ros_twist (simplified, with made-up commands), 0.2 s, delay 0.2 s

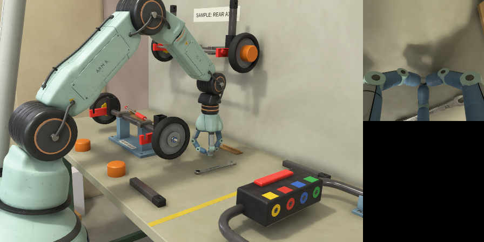R 514 60 15, 0 1 -100, 51 -86 0, 10, tips 0 -14 132, 11 6 132, -11 6 132. Base. Camera -215 -772 422, 57 78 -25, 81 -59 2

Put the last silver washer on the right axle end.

twist: {linear: {x: -0.038, y: -0.089, z: 0.092}, angular: {x: 0.88, y: -0.05, z: 0.31}}
gripper: {position: 0.000}
thumb: {thumb_x: 0.000, thumb_y: 0.000, thumb_z: 0.000}
index: {index_x: 0.000, index_y: 0.000, index_z: 0.000}
middle: {middle_x: 0.000, middle_y: 0.000, middle_z: 0.000}
cmd_vel: {linear: {x: 0.000, y: 0.000}, angular: {z: 0.00}}
